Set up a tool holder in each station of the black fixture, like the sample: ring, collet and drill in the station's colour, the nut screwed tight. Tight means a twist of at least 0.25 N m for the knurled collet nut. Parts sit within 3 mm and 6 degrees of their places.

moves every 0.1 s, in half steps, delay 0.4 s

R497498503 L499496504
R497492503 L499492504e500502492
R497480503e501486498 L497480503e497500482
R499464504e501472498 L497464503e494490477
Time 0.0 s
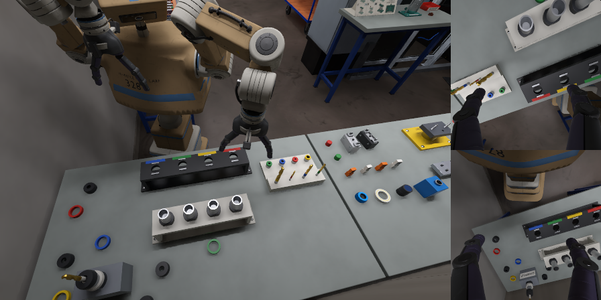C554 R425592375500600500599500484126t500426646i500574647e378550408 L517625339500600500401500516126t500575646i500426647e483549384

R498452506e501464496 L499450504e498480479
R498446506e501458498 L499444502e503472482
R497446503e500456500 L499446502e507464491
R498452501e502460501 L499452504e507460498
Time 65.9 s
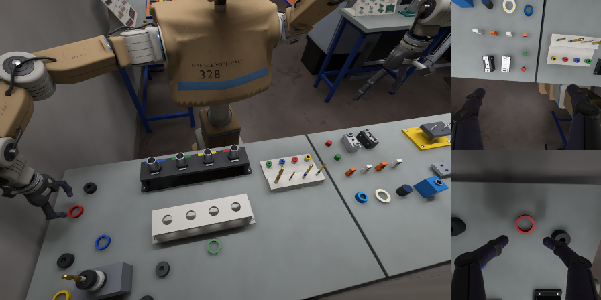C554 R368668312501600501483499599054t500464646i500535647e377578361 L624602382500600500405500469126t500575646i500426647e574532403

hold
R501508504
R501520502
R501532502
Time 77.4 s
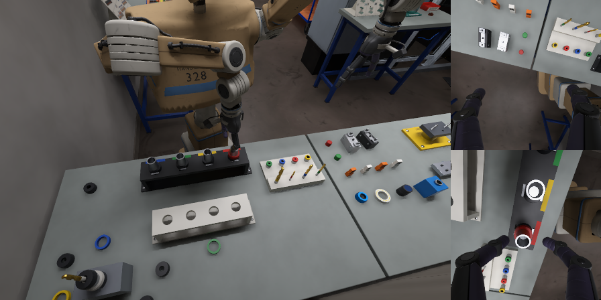C554 R505640359500600500460500592052t500466646i500534646e457550344 L612602405500600500413500451126t500575646i500426647e560532413

B494464550
B496473537
B497484522
hold
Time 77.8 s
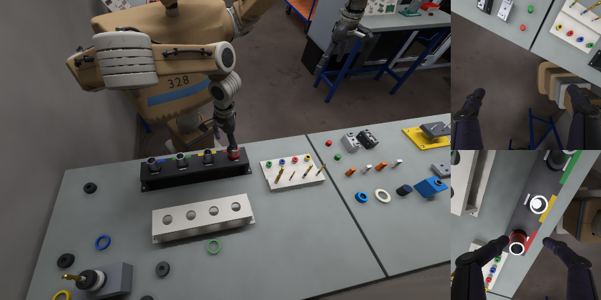C554 R499640358500600500441500580052t500466646i500534646e457550331 L593602426500600500426500433126t500575646i500426647e539532424

hold
hold
hold
hold
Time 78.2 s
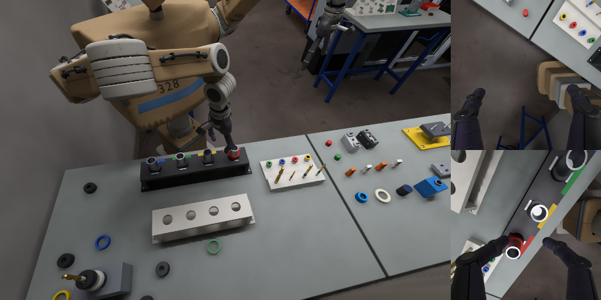C554 R497640357500600501435499576052t500466646i500534646e457550327 L586602432500600500431500428126t500575646i500426647e533532426

R484490489500506500500t500498500i500501500
R471482479498514499500
R453480466498524499500
R440484454498532499500
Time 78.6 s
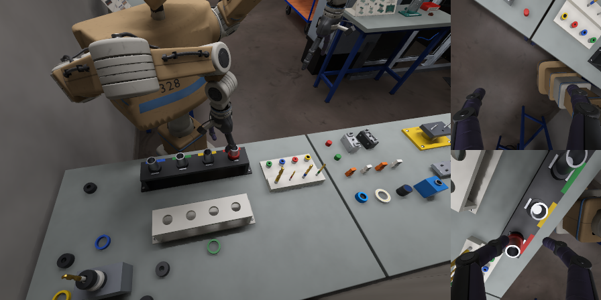C554 R498640358500600500435500576052t500466646i500534646e457550327 L587602433500600500431500428126t500575646i500426647e532532426

R430488445498538501500e442492448
R429494443499538502500e437482457
R427498442499538502500e431486458
R426502440499538502500e430498455
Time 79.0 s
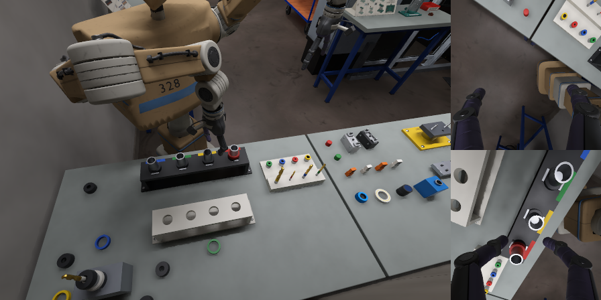C554 R489637351500600499448501586055t500464646i500535646e449548320 L587602433499600500431500428126t500575646i500426647e533532426

R424506437499540504500
R426508438501538504500
R427512436503538503500
R425516433503538503500
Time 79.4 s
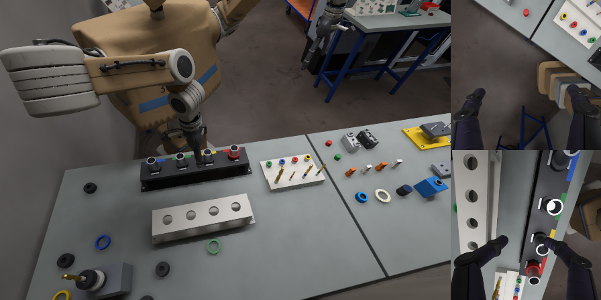C554 R476637340500600499471501596055t500464646i500535646e438546312 L587602433499600500431500428126t500575646i500426647e533532426

R423518433501538502500
R425520435501538502500e411530477
R425522435501538502500e411530485
R425524435503538503500
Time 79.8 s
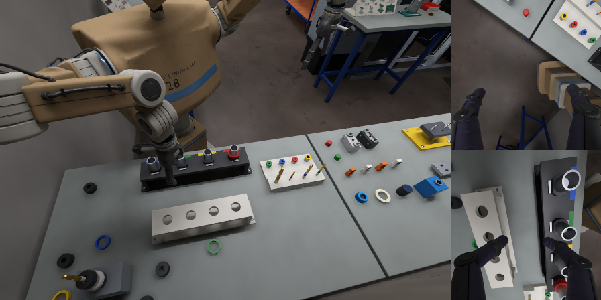C554 R459640324498600501503499600055t500464646i500535646e415551300 L587602432500600500431500428126t500575646i500426647e533532426

R429524436503538503500
R430526439501538502500
R434526446501536502500
R439526452501534502500
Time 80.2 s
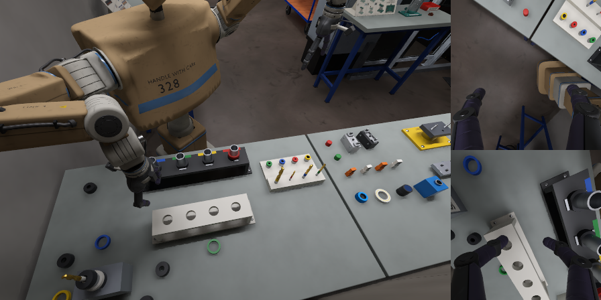C554 R443645310497600505531496595055t500464646i500535646e395559296 L586602432500600500431500428126t500575646i500426647e533532426

R444526457501532504500
R446526462501530504500
R444528463503530505500
R443530465503526505500
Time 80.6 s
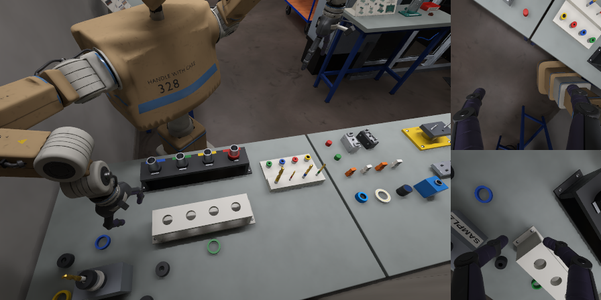C554 R430650299498600508553494585055t500464646i500535646e382566297 L586602432500600500431500428126t500575646i500426647e533532426

R440528462503518505500
R437524459503508503500
R436518455504498501500
R436514453504488499500
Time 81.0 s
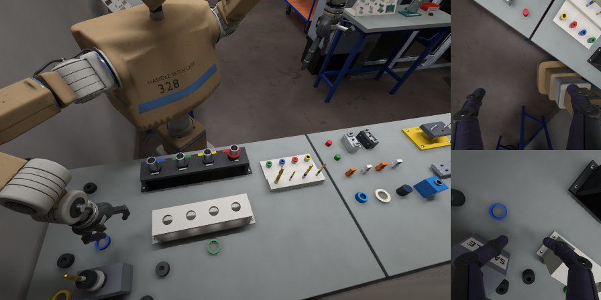C554 R418657290497599512571494570055t500464646i500535646e373573299 L586602432500600500431500428126t500575646i500426647e533532426

R439510450502482499500
R442506446501480498500e512490495
R443504444501476498500
R445500443499472498500
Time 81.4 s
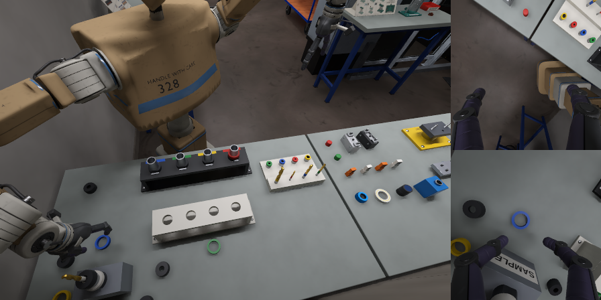C554 R402663280497599517572491568055t500464646i500535646e367578301 L586602432500600500431500428126t500575646i500426647e533532426

R448500440497470497500
R457498440493472496500
R471498442488472497500
R483498443485472496500e526510489
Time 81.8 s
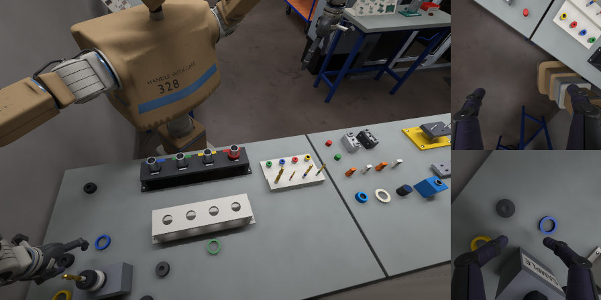C554 R390665268496598518560488579055t500464646i500535646e371577300 L586602432500600500431500428126t500575646i500426647e533532426

R498504449483476493500e515516492
R506514458481482493500e501518498
R510526472483488495500e491520502
R508532486488494497500e496522499
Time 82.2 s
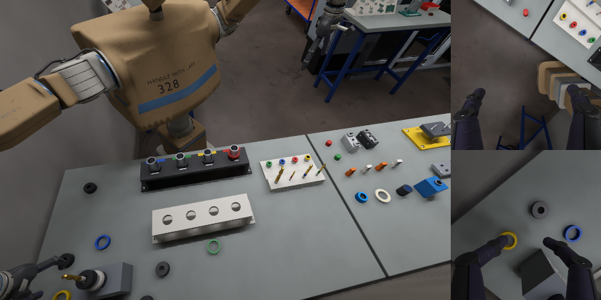C554 R382666255497599511542491590055t500464646i500535646e377577297 L586602432500600500431500428126t500575646i500426647e533532426

R505520495
hold
hold
hold
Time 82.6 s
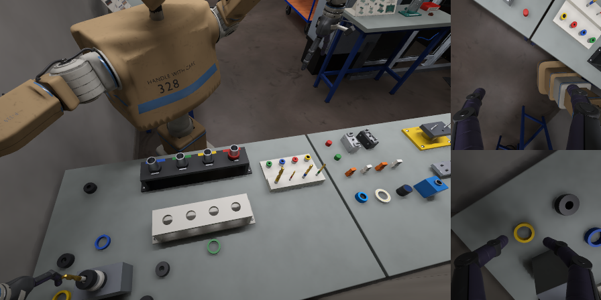C554 R383670248500600502534499594055t500464646i500535646e376580297 L586602432500600500431500428126t500575646i500426647e533532426

hold
hold
R501496504
R502494507
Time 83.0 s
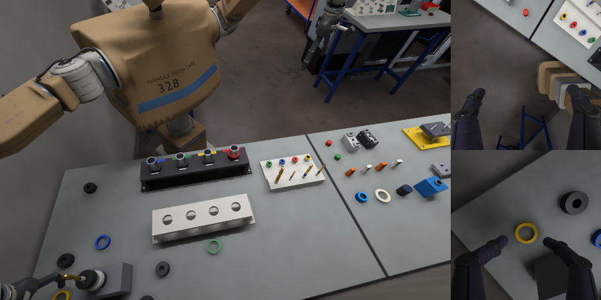C554 R384672247500600500533500594055t500464646i500535646e376582297 L586602432500600500431500428126t500575646i500426647e533532426

R502494507
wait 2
R503506503
R503520503
R501530502
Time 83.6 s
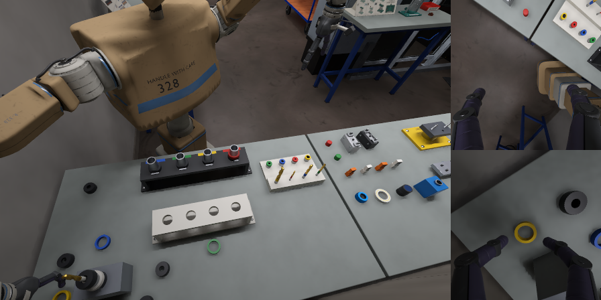C554 R384672248500600500533500594055t500464646i500535646e375582297 L586602432500600500431500428126t500575646i500426647e533532426

R499534502
R501528502
R499518504
R499508504
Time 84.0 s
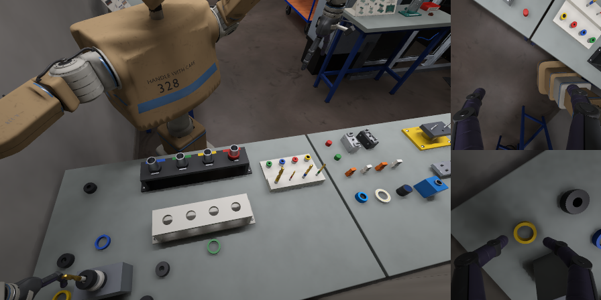C554 R385676247500600501533499594055t500464646i500535646e377584297 L586602432500600500431500428126t500575646i500426647e533532426

hold
hold
Rt500505501i500496501
hold
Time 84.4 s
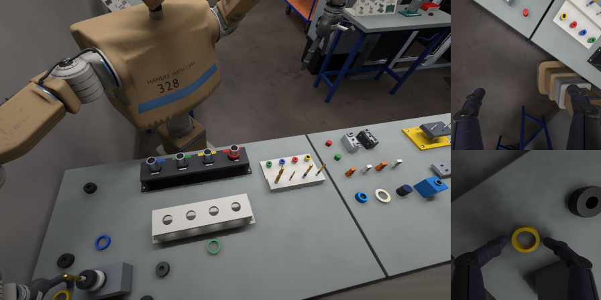C554 R385682247500600501533499594055t500464646i500535646e379586296 L586602432500600500431500428126t500575646i500426647e533531426

hold
Rt500505500i500495500
Rt500506500i500494500
hold
Rt500506500i500494500
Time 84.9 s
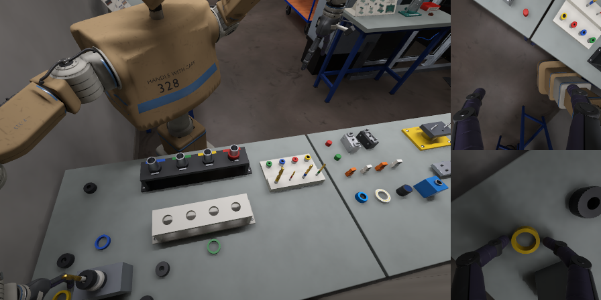C554 R385681247500600500533500594052t500466646i500534647e379586296 L586602432500600500431500428126t500575646i500426647e533532426

Rt500506500i500494500
Rt500502499i500498499
Rt500508497i500488497
Rt500515495i500478493
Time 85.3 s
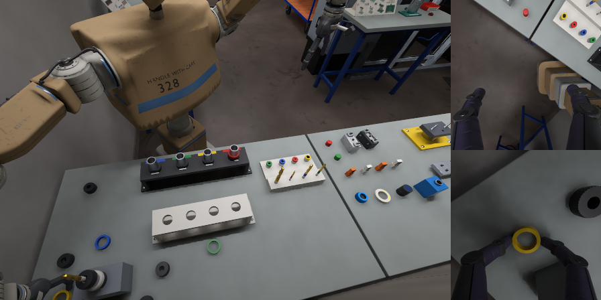C554 R385681247500600500533500594041t500472647i500530647e379586296 L586602432500600500431500428126t500575646i500426647e533532426

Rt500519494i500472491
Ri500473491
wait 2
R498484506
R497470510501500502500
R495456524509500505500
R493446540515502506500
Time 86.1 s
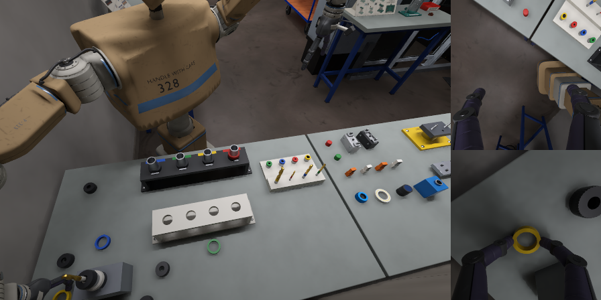C554 R385682247500600500533500594038t500474646i500528646e379586296 L586602432500600500431500428126t500575646i500426647e533532426

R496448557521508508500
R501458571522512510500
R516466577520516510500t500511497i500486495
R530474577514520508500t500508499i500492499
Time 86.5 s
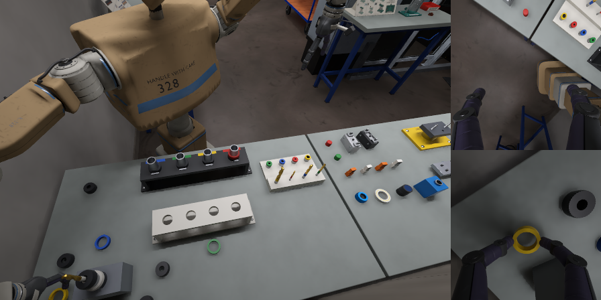C554 R384675250498600504533497594038t500474646i500528646e377582297 L586602432500600500431500428126t500575646i500426647e533532426

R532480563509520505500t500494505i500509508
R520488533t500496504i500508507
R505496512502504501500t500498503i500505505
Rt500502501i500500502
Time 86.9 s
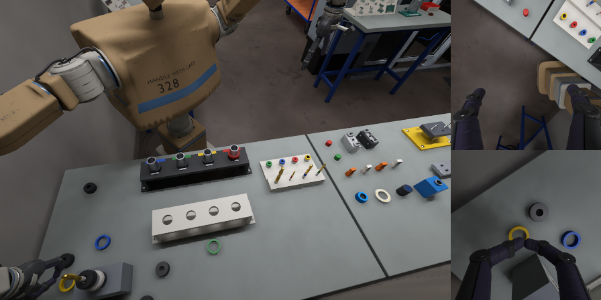C554 R386667264493598518543487589000t500491641i500504639e373579299 L586602432500600500431500428126t500575646i500426647e533532426

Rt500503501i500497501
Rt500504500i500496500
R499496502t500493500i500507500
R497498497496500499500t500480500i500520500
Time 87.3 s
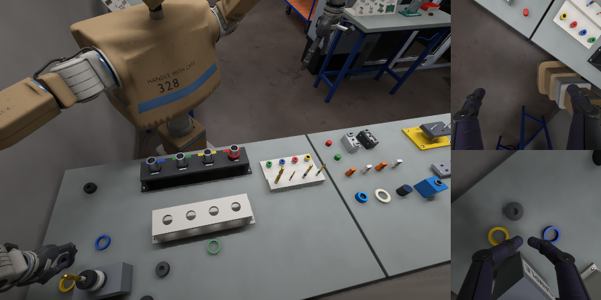C554 R389666270493598520549486586006t500488645i500511646e371578299 L586602432500600500431500428126t500575646i500426647e533532426

R494502490492500498500t500474500i500527500
R492502485490498497500t500480500
R492502483488498497500
R492504483488498497500
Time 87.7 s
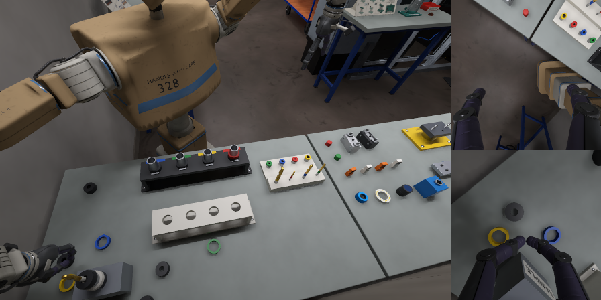C554 R389666270493598521549485586002t500490646i500508646e372578299 L586602432500600500431500428126t500575646i500426647e533532426

R492504485488498497500
R492506485490498497500
R492506483491498495500
R492508483489498495500
